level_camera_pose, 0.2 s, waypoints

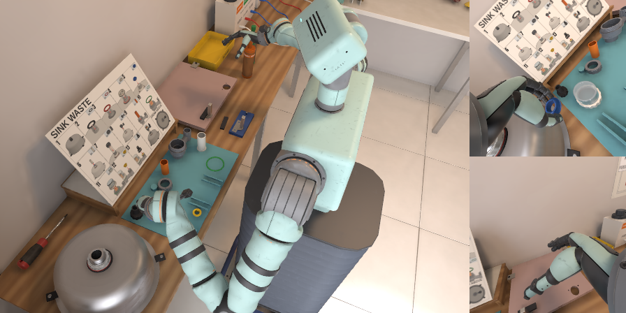R 35 782 1153, -72 57 -39, -48 0 88, 81, tips 13 -10 103, 18 89 104, 3 90 105. L -182 940 538, 6 99 9, 85 -1 -53, 30, tips 13 -17 105, 20 -60 105, 5 -59 105. Base. Camera 1839, 5 77 63, 100 -6 0
R509695538428557461452500588081t500500500i500500500m500500500 L454735384506599509585499447030t500500500i500500500m500500500 B500500500

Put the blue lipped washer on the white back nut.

L446731376507599511585499447016t501489498i499506499m500506498
